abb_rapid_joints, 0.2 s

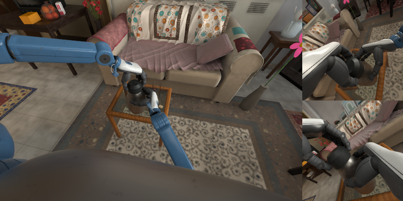R joints 6 0 -40 106 -11 -35 93, 656 230 153, 31 90 -30, 95 -32 0, 108, tips 18 9 177, 31 136 181, 7 141 178, -17 141 173, -39 135 152. L joints 106 62 -119 117 83 -37 11, 664 241 231, -1 0 -100, -69 72 1, 84, tips 10 -14 176, 31 -117 178, 7 -120 178, -18 -110 172, -39 -115 155. Torso joints 100. Camera 131 19 765, 63 14 -76, 22 -98 0
T_ROB_R: MoveAbsJ [5.7,0.2,-40.1,106.2,-10.8,-34.8,93.5], vmax, fine, tool0;
T_ROB_R: g_MoveTo 107.8;
T_ROB_R: Set_thumb [18.3,9.3,176.9];
T_ROB_R: Set_index [31.0,135.7,180.6];
T_ROB_R: Set_middle [6.9,141.0,177.7];
T_ROB_R: Set_ring [-17.3,140.7,172.9];
T_ROB_R: Set_little [-38.8,134.8,151.9];
T_ROB_L: MoveAbsJ [105.6,61.8,-118.8,116.6,83.3,-37.2,10.6], vmax, fine, tool0;
T_ROB_L: g_MoveTo 83.6;
T_ROB_L: Set_thumb [10.1,-14.0,175.6];
T_ROB_L: Set_index [30.9,-117.5,178.1];
T_ROB_L: Set_middle [7.0,-120.3,178.0];
T_ROB_L: Set_ring [-17.9,-110.5,172.1];
T_ROB_L: Set_little [-38.8,-114.7,154.9];
Set_torso [100.5];

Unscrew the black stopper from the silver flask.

T_ROB_R: MoveAbsJ [4.6,-1.4,-39.4,106.0,-12.9,-35.3,93.9], vmax, fine, tool0;
T_ROB_R: g_MoveTo 89.8;
T_ROB_R: Set_thumb [24.3,42.3,173.9];
T_ROB_R: Set_index [29.0,122.7,181.6];
T_ROB_R: Set_middle [5.9,126.0,177.7];
T_ROB_R: Set_ring [-17.3,135.7,173.9];
T_ROB_R: Set_little [-39.8,136.8,150.9];
T_ROB_L: MoveAbsJ [105.1,62.2,-118.0,120.9,66.6,-41.2,36.1], vmax, fine, tool0;
T_ROB_L: g_MoveTo 68.4;
T_ROB_L: Set_thumb [30.4,-48.6,172.3];
T_ROB_L: Set_index [28.7,-97.5,175.9];
T_ROB_L: Set_middle [6.4,-104.7,175.0];
T_ROB_L: Set_ring [-17.9,-109.5,172.2];
T_ROB_L: Set_little [-38.8,-114.5,154.9];
